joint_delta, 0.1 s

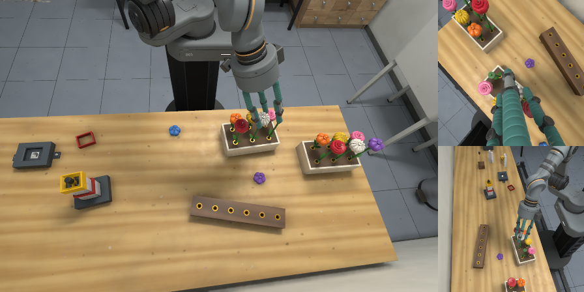R joints 52 -91 11 112 8 38 -74, 463 182 226, 23 39 -89, 97 -6 23, 49. Torso joints 711. Base. Camera 764 -32 730, -40 12 -91, 10 99 9

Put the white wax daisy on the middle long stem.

R505493506511521479486496 B500500500
